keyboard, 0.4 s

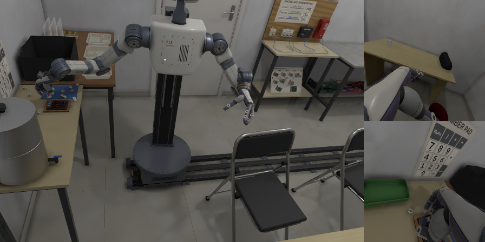R -630 843 1149, -10 98 -19, -89 0 46, 9, tips 17 30 106, 18 64 107, 6 43 75, -10 41 66, -21 39 60. L 339 680 950, -60 56 -57, -65 7 76, 96, tips 15 12 123, 21 -106 124, 4 -106 125, -13 -107 122, -28 -104 102. Base. Camera 955, 8 62 78, 99 -13 0

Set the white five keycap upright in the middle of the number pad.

R> a10 f10 s7
